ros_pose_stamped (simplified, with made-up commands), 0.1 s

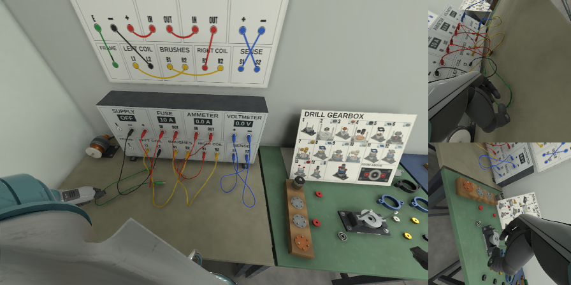R 376 -371 163, 30 -26 -92, 66 75 0, 11, tips 18 28 106, 17 66 108, 6 43 74. L 131 585 18, 19 32 -93, -87 50 0, 6, tips 17 -32 106, 18 -63 107, 6 -43 74. Base. Head 29 46. Camera 109 38 625, 61 33 -72, 48 -88 0
right_pose: {position: {x: 0.3758, y: -0.3712, z: 0.1626}, orientation: {x: 0.343, y: 0.918, z: -0.069, w: 0.188}}
right_gripper: {position: 0.0111}
right_thumb: {thumb_x: 0.0179, thumb_y: 0.0282, thumb_z: 0.1064}
right_index: {index_x: 0.0174, index_y: 0.0657, index_z: 0.1078}
right_middle: {middle_x: 0.0064, middle_y: 0.0430, middle_z: 0.0736}
left_pose: {position: {x: 0.1310, y: 0.5850, z: 0.0184}, orientation: {x: -0.492, y: 0.850, z: 0.093, w: 0.165}}
left_gripper: {position: 0.0062}
left_thumb: {thumb_x: 0.0174, thumb_y: -0.0318, thumb_z: 0.1059}
left_index: {index_x: 0.0178, index_y: -0.0627, index_z: 0.1075}
left_middle: {middle_x: 0.0064, middle_y: -0.0432, middle_z: 0.0741}
base: {forward: 0.0000, left: 0.0000, turn_left: 0.000}
head: {pan: 0.499, tilt: 0.798}

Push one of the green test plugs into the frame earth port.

right_pose: {position: {x: 0.3759, y: -0.3711, z: 0.1626}, orientation: {x: 0.343, y: 0.918, z: -0.069, w: 0.188}}
right_gripper: {position: 0.0113}
right_thumb: {thumb_x: 0.0184, thumb_y: 0.0283, thumb_z: 0.1067}
right_index: {index_x: 0.0174, index_y: 0.0657, index_z: 0.1071}
right_middle: {middle_x: 0.0063, middle_y: 0.0433, middle_z: 0.0735}
left_pose: {position: {x: 0.1327, y: 0.5882, z: 0.0044}, orientation: {x: -0.491, y: 0.850, z: 0.093, w: 0.165}}
left_thumb: {thumb_x: 0.0174, thumb_y: -0.0317, thumb_z: 0.1059}
left_index: {index_x: 0.0175, index_y: -0.0628, index_z: 0.1074}
left_middle: {middle_x: 0.0064, middle_y: -0.0431, middle_z: 0.0741}
base: {forward: -0.0002, left: -0.0001, turn_left: 0.000}
